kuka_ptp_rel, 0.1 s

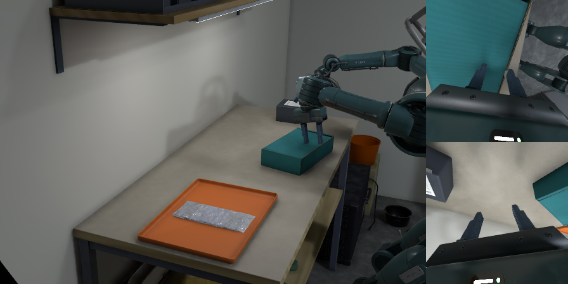R joints 103 48 -107 83 -81 51 -20, 623 -238 134, 47 29 -84, -75 63 -20, 64. L joints 100 7 -106 75 -65 84 -27, 455 -11 80, -21 0 -98, -98 0 21, 45. Torso joints 332. Base. Camera -231 1622 738, 53 -77 -36, -82 -57 1

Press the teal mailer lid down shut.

R: PTP_REL {A1 -0.12, A2 1.96, A3 0.42, A4 0.63, A5 -0.62, A6 -0.83, A7 -4.42}
L: GRIP(45.5)
